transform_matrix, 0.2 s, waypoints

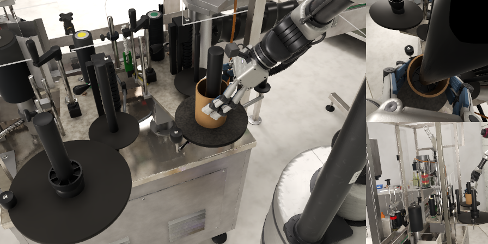R 355 190 1121, 24 63 -74, 94 -35 0, 90. Camera -248 501 1755, 64 -25 -73, -37 -93 -1
matrix: 0.260 0.936 0.237 0.355 0.692 -0.352 0.630 0.190 0.673 0.000 -0.740 1.121; gripper: 0.090

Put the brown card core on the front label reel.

matrix: 0.260 0.936 0.237 0.356 0.692 -0.352 0.630 0.190 0.673 0.000 -0.740 1.122; gripper: 0.106
